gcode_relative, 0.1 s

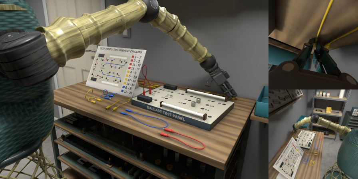R 1023 -442 33, 29 -54 -79, 88 48 0, 11. Base. Camera -119 -817 441, 67 67 -33, 70 -71 -2

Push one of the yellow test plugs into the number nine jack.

G91 G1 X-2.5 Y-1.2 Z14.0 A1.1 B0.5 C-1.7 S0.2
